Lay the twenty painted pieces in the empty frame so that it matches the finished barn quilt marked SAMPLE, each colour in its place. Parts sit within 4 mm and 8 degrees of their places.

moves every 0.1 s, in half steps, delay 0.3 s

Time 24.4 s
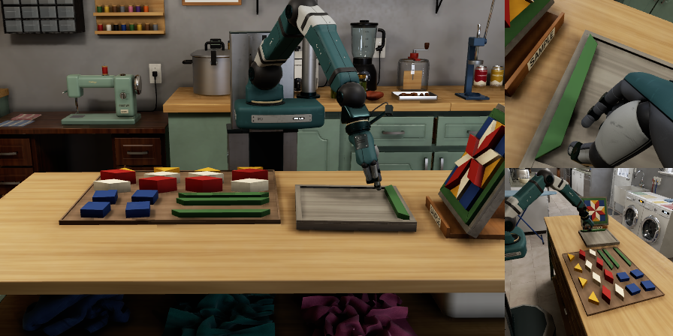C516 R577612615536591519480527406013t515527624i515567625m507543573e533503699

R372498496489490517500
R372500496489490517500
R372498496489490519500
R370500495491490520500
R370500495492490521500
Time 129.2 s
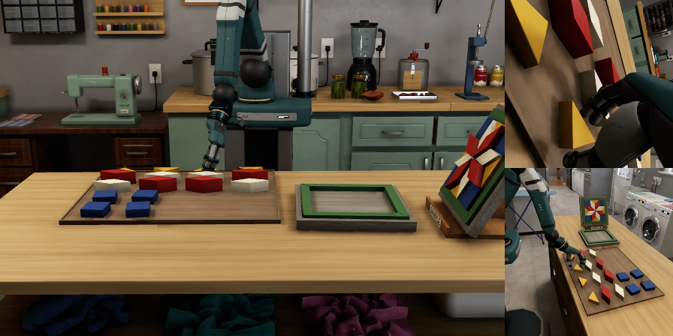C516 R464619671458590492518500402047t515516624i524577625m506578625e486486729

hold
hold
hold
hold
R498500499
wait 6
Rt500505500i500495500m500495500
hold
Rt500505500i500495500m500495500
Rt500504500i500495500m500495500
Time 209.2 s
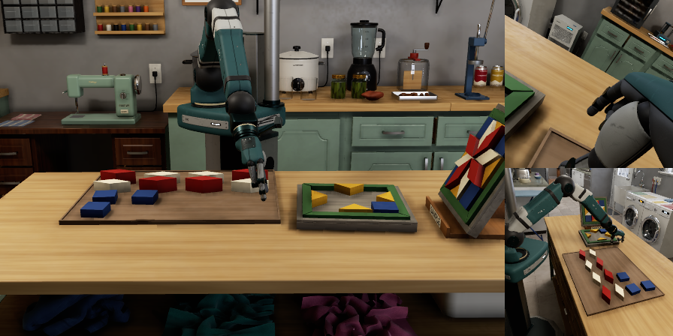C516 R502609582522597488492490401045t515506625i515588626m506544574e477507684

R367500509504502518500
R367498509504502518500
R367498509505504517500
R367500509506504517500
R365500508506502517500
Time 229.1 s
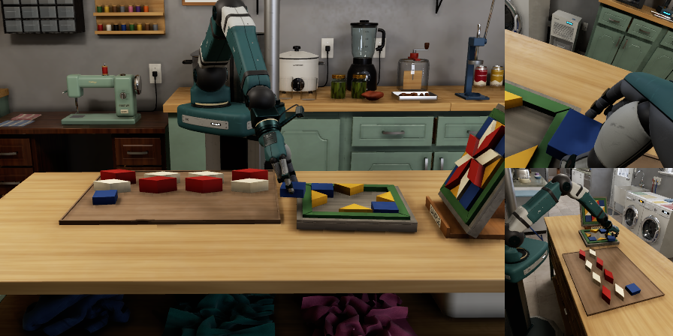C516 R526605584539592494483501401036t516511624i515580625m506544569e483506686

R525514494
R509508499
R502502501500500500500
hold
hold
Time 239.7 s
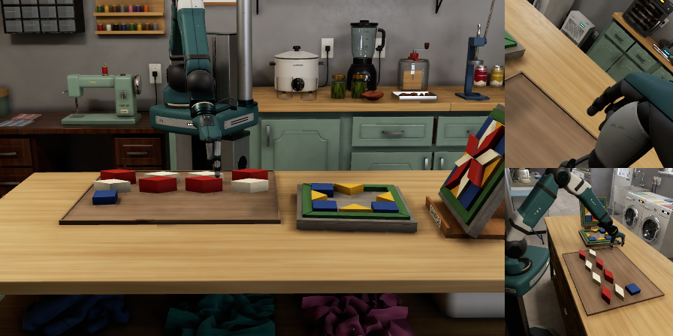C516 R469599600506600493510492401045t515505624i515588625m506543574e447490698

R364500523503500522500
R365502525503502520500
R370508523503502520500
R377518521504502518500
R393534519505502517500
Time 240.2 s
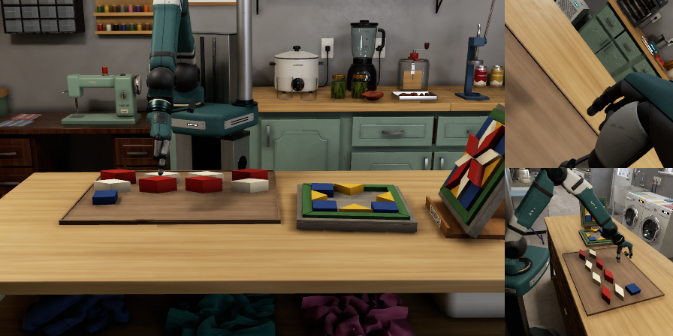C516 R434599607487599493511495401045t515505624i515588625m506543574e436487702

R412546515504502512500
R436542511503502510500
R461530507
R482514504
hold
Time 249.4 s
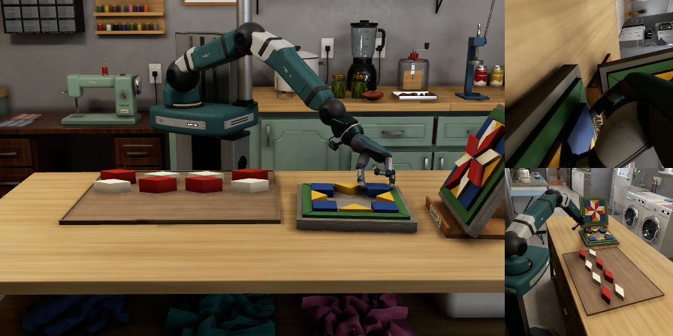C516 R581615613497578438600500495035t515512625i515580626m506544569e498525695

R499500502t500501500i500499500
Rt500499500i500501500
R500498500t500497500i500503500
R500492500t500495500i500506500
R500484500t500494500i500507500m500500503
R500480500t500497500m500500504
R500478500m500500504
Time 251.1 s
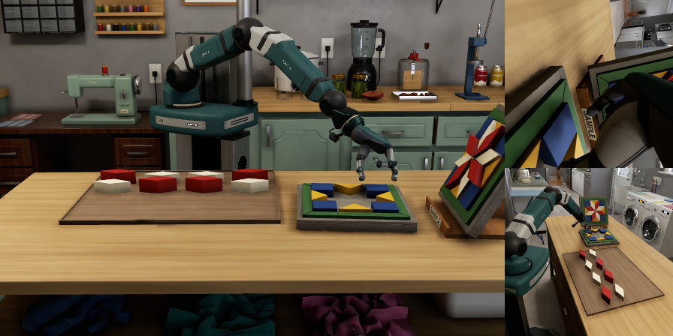C516 R581609613497578438600500495045t515505625i515588626m506543574e497522696

R426496509508516495500t500504500i500498500m500500501
R395496513513522494500t500505500i500492499m500500501
R377496515515526493500i500498499
R369496516515530493500t500504500i500496500
R367498515516530491500t500501500i500498500m500500499
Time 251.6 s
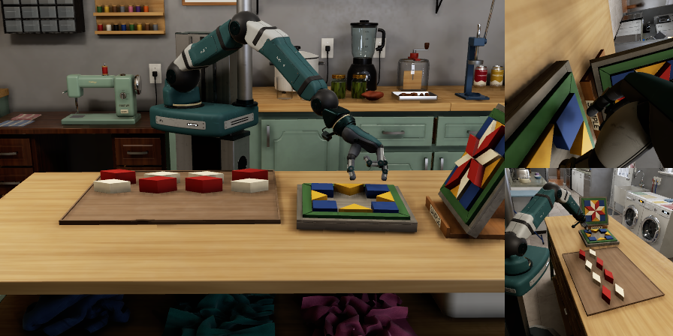C516 R572609615495581441599498489042t515508624i515586626m506543573e493515697

R365498515516532491500t500502500i500496500m500500497
R363498514516534491500i500498500m500500499
R363498514516534491500t500503500i500497500m500500499
R363500514514536490500t500502500m500500501
R361500513514538490500t500501500i500501500m500500502
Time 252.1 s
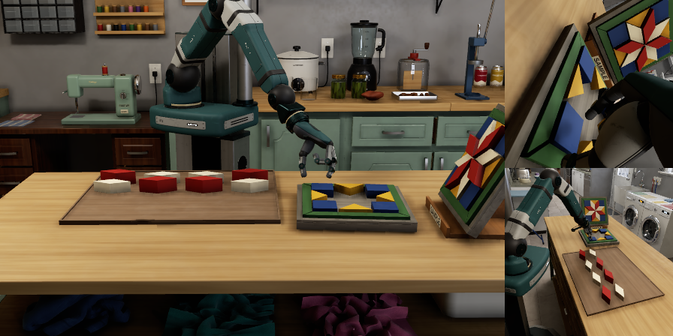C516 R534608620488589457591493459033t515513624i515579625m506543573e474496701

R359500513514540490500t500499500
R361498513512540490500t500499500m500500501
R361498513512542490500
R359498513510544489500
R357500514510546489500
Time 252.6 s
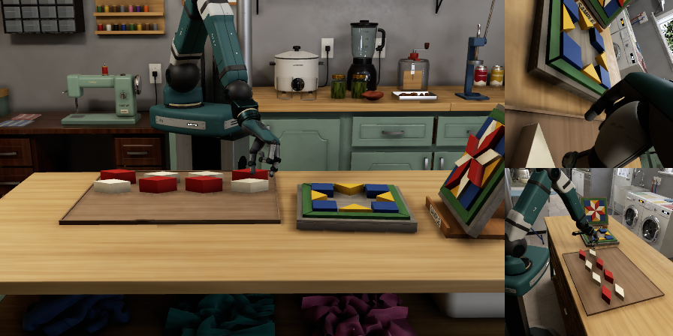C516 R502608625485595472573491432031t515515624i515579625m506543574e462489704

R357500514509548488500
R357500514509550488500
R354500515509550488500
R353498517507552488500
R355498518505552487500
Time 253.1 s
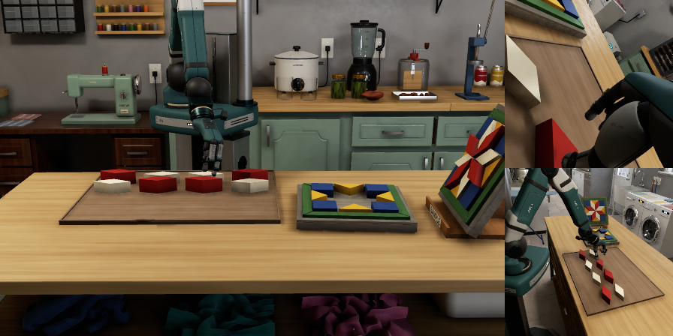C516 R466608630488598487538492408032t515514624i515579625m506543575e448483708

R355500518505552487500
R355500518505552487500
R365500519502548488500
R381500518502542490500
R410500514500530494500
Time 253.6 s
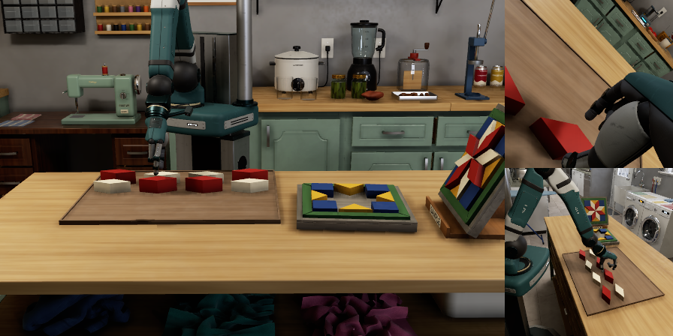C516 R427608635499600497486497401032t515514624i515579625m506543575e433481712

R440500508501520496500
R466500505
hold
hold
hold
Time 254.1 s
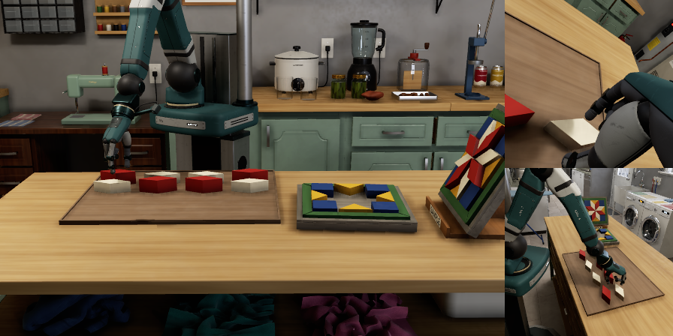C516 R405608638506600497458500409032t515514624i515579625m506543575e427482712

hold
hold
R495508490
R490520479
R488532474
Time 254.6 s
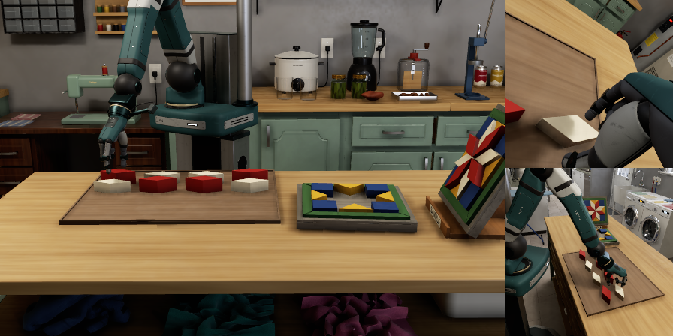C516 R404608638506600497457500410032t515514624i515579625m506543575e426482712

R491536478
R495528490
R497516497
R498508499
hold
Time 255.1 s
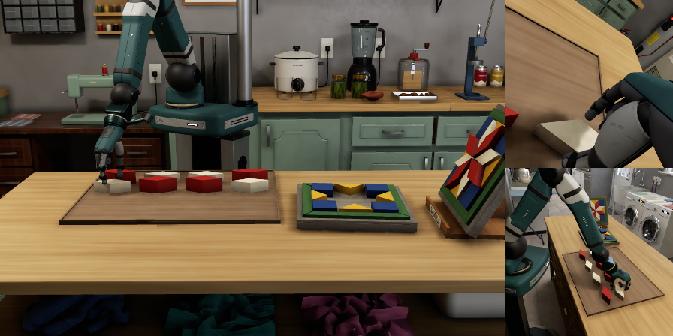C516 R402615633506600498457501410032t515514624i515579625m506543575e423486705

hold
hold
Rt500505500i500495500
hold
Rt500505500i500495500
Rt500504500i500495500
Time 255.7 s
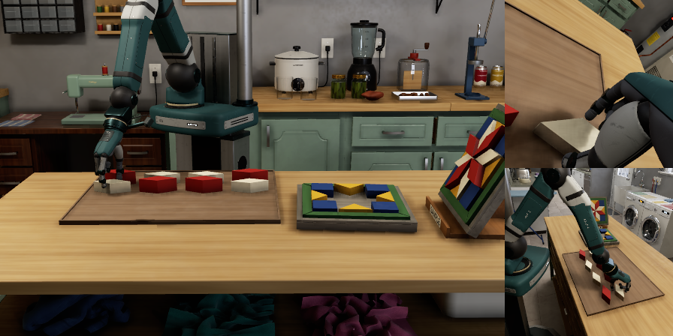C516 R401616633506600497457500410031t515515624i515579625m506543575e423488703

Rt500504500i500495500
Rt500504500i500495500
Rt500501500i500498500
Rt500502499i500497499m500500498
Rt500504499i500495499m500500497
Rm500500497
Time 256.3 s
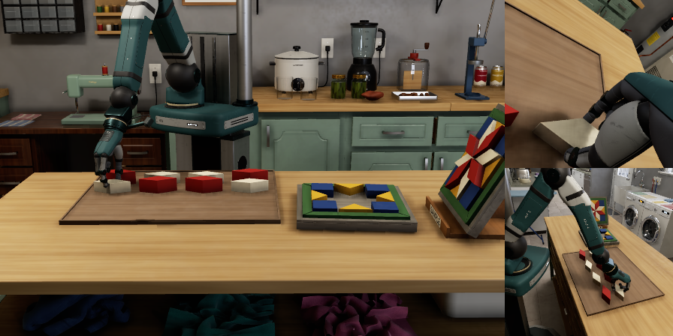C516 R401617633506600497457500410022t515520624i515572625m506543572e423488703

Rt500505500m500500497
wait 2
R502500501502492507500
R503500499503478514500
R504500499508460526500
R507500498510446538500
R510502502504438546500
R511502504501436551500
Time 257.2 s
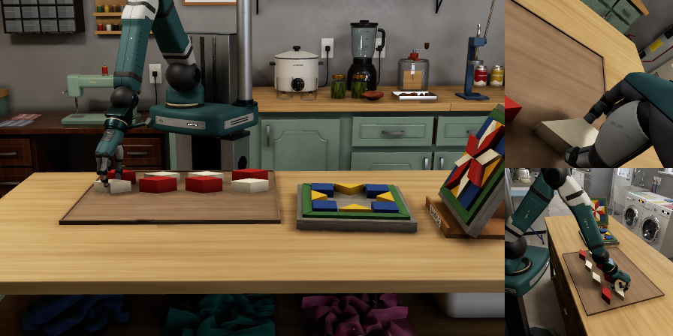C516 R401616633498600500468499405022t515520625i515572625m506543570e423488703

R509504505495438556500
R509506505487442559500
R508508507482448562500
R508508507478458560500
R506506506478470547500
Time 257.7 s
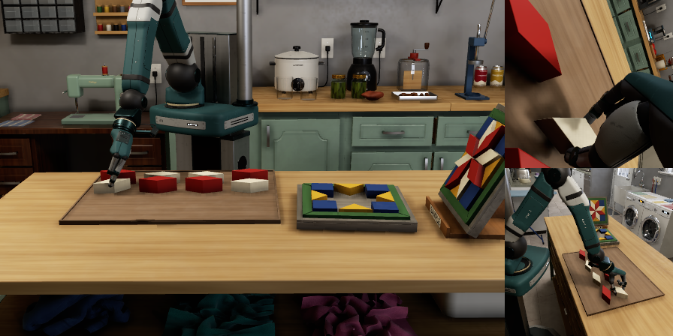C516 R402617633459591490520498402022t515520625i515572625m506543570e425488702

R502504505484482532500
R501502503492492516500
R500498500499500502500
R498484499503504491500
R501470498507506486500
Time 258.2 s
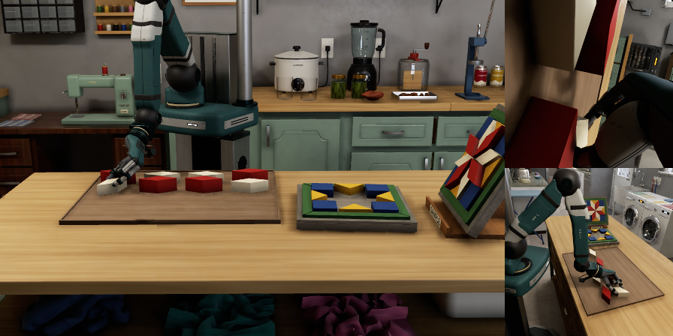C516 R403617634431558457553500415022t515520625i515572625m506543570e425496692

R516456497507502488500
R538448495505496491500
R572454490504486495500
R601466486503476499500
R619482482500470500500
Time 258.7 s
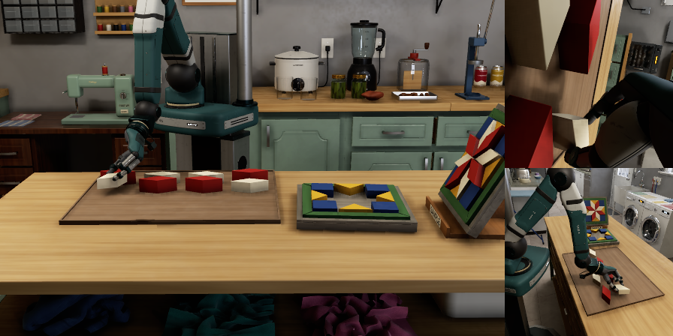C516 R404611633434564460551500414022t515520625i515572625m506543570e427489700

R628494481500468500500
R633500480500468500500
R637500482501468498500
R637500482501468498500
R637502482499470497500
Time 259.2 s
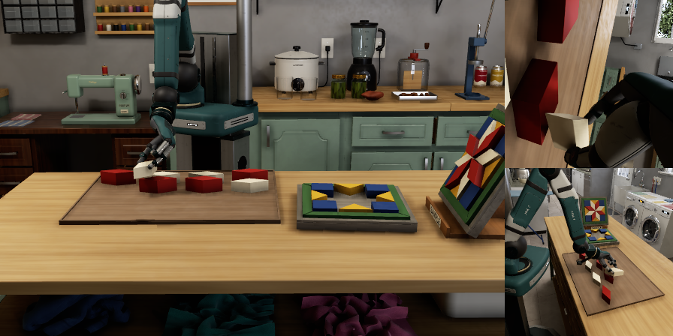C516 R434604629447566447571501429022t515520625i515572625m506543570e441484707

R639500480499470497500
R639502480500470500500
R639500480500472500500
R638500482501474498500
R638500482501476498500
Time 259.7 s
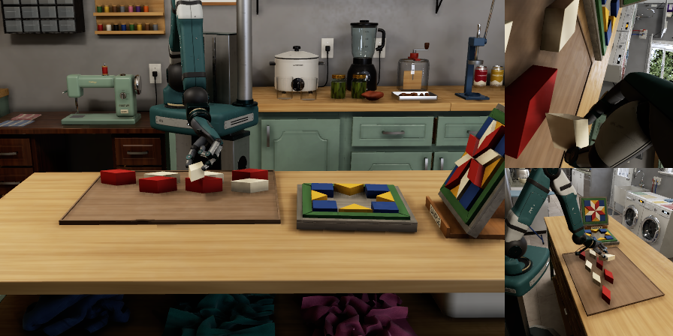C516 R466604624462566436586500449022t515520625i515572625m506543570e451485705

R638502482499476497500
R638502482499478497500
R638500482500478500500
R638500482500480500500
R638500482501482498500
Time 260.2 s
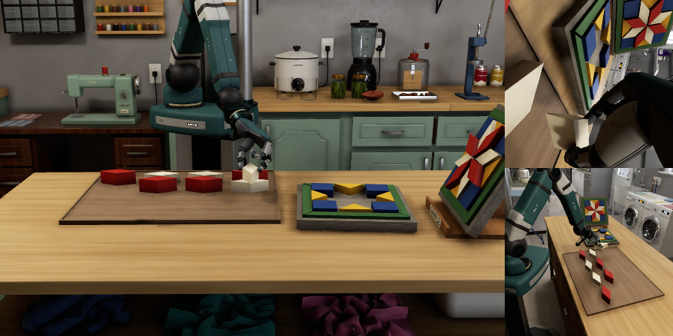C516 R505604617479566428596500472022t515520625i515572625m506543570e466492701

R636500483499482497500
R629502485498484499500
R609506488500488500500
R586512491501490498500
R555514496
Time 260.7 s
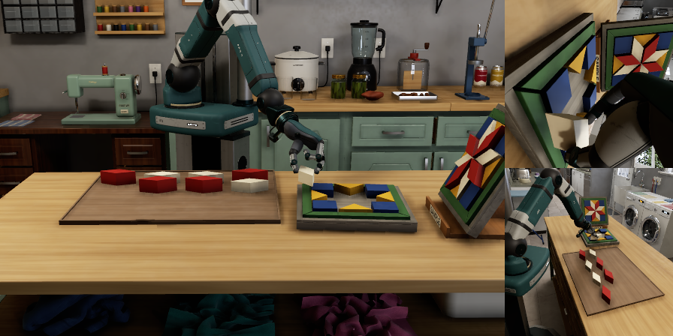C516 R537604612490567426599500487022t515520625i515572625m506543570e478500699

R528514499
R510508502498498499500
hold
hold
hold
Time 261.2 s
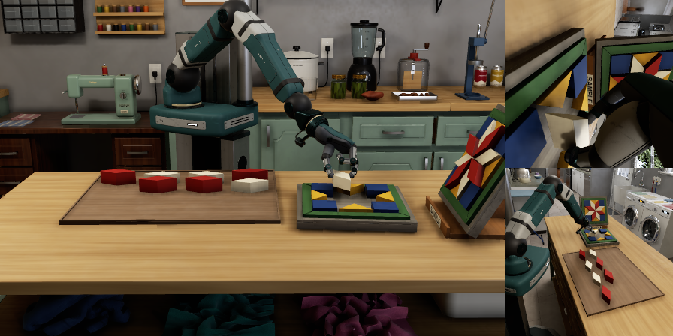C516 R557607610495567426600500494022t515520625i515572625m506543570e486509696

R502500501501500498500
R502502501
R502506501501500498500
R500510500
R500518500
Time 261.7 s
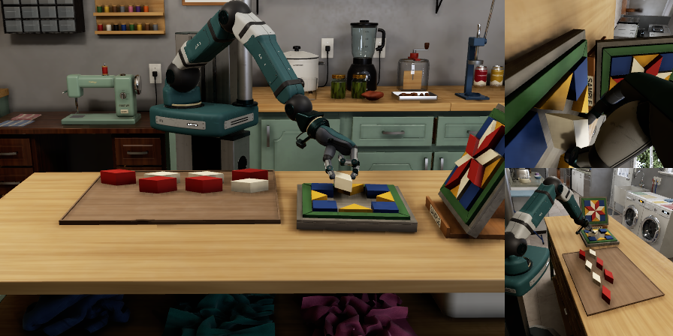C516 R557607610496567425600500494022t515520625i515572625m506543570e486509696

R500524500
R500522500
R500516500
R499510502
hold
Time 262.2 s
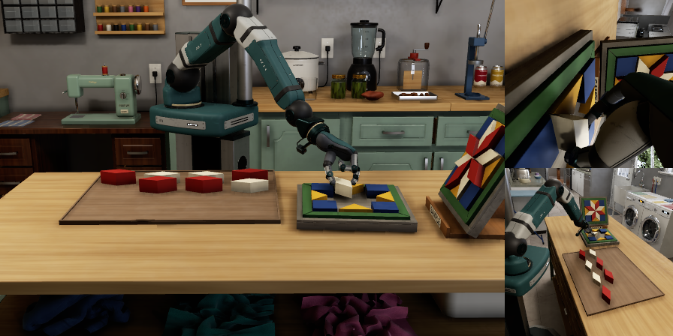C516 R557612610496567426600499494022t515520625i515572625m506543570e488513695

hold
hold
R498502499t500502500i500498500
Rt500501500i500499500
R500500500t500498500i500502500
R500498500t501495500i500504500
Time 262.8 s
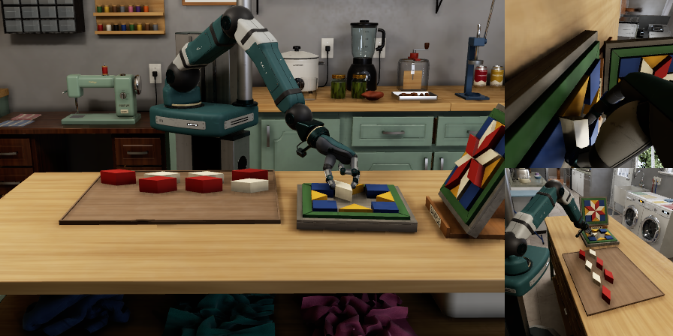C516 R557613610496567426600499494022t515520625i515572625m506543570e488513694

R500492500t501493500i500507500m500500501
R500484500m500500503
R500480500t500497500i500503500
R500478500m500500503
R500480500t500501500
